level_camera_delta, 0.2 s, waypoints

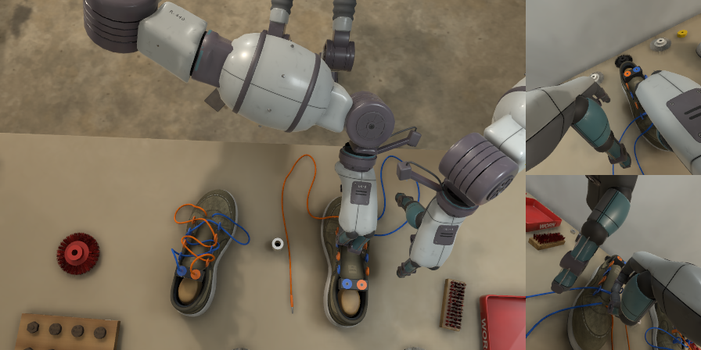R 153 936 143, -12 96 -24, -6 -24 -97, 0, tips 24 49 134, 28 66 136, 9 56 78. L 257 909 132, -13 97 22, 0 -22 98, 85, tips 21 14 152, 22 -130 153, 9 -54 93. Base. Camera 1023, -1 96 27, 100 1 0

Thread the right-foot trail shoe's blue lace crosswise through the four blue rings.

R498498501t500504498i501496498m500500501 L500500500500500500488t500489502i500506502m500500499 B500500500
